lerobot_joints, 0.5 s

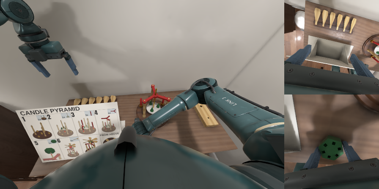R joints 70 13 -118 113 -123 70 94, 252 -16 19, 0 1 -100, 29 -96 -1, 61. L joints 121 49 -115 87 110 -91 34, 498 301 359, -1 0 -100, 0 -100 0, 110. Torso joints 438. Base. Head -7 48. Camera 108 -10 605, 66 -8 -74, -12 -99 0
{"right_j1.pos": 69.8, "right_j2.pos": 13.5, "right_j3.pos": -118.0, "right_j4.pos": 113.1, "right_j5.pos": -122.9, "right_j6.pos": 69.9, "right_j7.pos": 93.6, "right_grip.pos": 55, "left_j1.pos": 121.3, "left_j2.pos": 49.2, "left_j3.pos": -115.4, "left_j4.pos": 87.3, "left_j5.pos": 110.2, "left_j6.pos": -90.6, "left_j7.pos": 33.7, "left_grip.pos": 100, "t1.pos": 438.4, "forward.pos": 0.0, "left.pos": 0.0, "turn_left.pos": 0.0, "pan.pos": -7.0, "tilt.pos": 48.0}

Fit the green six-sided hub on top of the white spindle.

{"right_j1.pos": 70.2, "right_j2.pos": 13.6, "right_j3.pos": -117.7, "right_j4.pos": 113.6, "right_j5.pos": -122.5, "right_j6.pos": 70.2, "right_j7.pos": 93.7, "right_grip.pos": 45, "left_j1.pos": 121.3, "left_j2.pos": 49.2, "left_j3.pos": -115.4, "left_j4.pos": 87.3, "left_j5.pos": 110.2, "left_j6.pos": -90.6, "left_j7.pos": 33.7, "left_grip.pos": 100, "t1.pos": 438.4, "forward.pos": 0.0, "left.pos": 0.0, "turn_left.pos": 0.0, "pan.pos": -7.0, "tilt.pos": 47.9}
